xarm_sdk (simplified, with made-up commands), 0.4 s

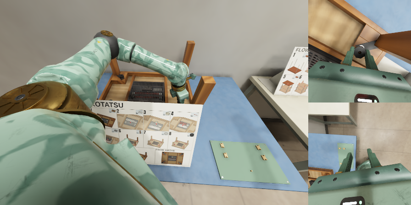R 551 -391 356, 20 -4 -98, -49 -87 -6, 45. L 545 244 95, 24 -11 -96, -44 -90 0, 32. Base. Head 48 50. Camera 173 57 545, 43 48 -77, 74 -67 0
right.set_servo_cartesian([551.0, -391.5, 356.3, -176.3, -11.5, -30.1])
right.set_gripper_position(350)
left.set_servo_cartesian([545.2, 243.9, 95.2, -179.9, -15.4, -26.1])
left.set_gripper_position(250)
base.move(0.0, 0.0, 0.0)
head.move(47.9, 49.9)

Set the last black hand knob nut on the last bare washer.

left.set_servo_cartesian([545.4, 241.5, 93.2, -179.8, -15.5, -26.2])
left.set_gripper_position(3)
